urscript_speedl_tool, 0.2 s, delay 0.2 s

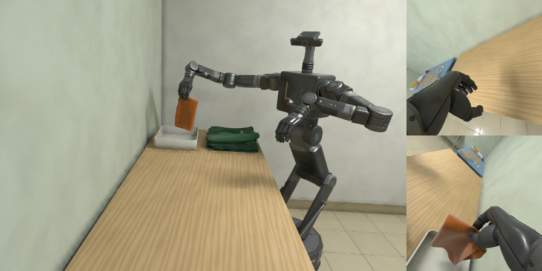R -91 346 1938, -10 99 -7, -16 -9 -98, 4, tips 15 42 123, 16 61 126, 5 60 126, -13 53 122, -27 54 109. L 406 425 1400, -12 99 -7, 84 14 52, 40, tips 14 -19 124, 21 -74 125, 4 -75 125, -13 -75 122, -28 -77 110. Base. Camera 678, 1 29 96, 100 -5 0

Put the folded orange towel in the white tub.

speedl(in_tool([0.000, -0.002, 0.000, 0.00, 0.00, 0.00]), a=5) # right
rq_move(255) # right
set_thumb([0.000, 0.000, 0.000]) # right
set_index([0.000, 0.000, 0.000]) # right
set_middle([0.000, 0.000, 0.000]) # right
set_ring([0.000, 0.000, 0.000]) # right
set_little([0.000, 0.000, 0.000]) # right
speedl(in_tool([0.002, 0.001, -0.001, 0.00, 0.00, 0.00]), a=5) # left
rq_move(148) # left
set_thumb([0.000, 0.000, 0.000]) # left
set_index([0.000, 0.000, 0.000]) # left
set_middle([0.000, 0.000, 0.000]) # left
set_ring([0.000, 0.000, 0.000]) # left
set_little([0.000, 0.000, 0.000]) # left
set_base([-0.046, -0.160, 0.16])
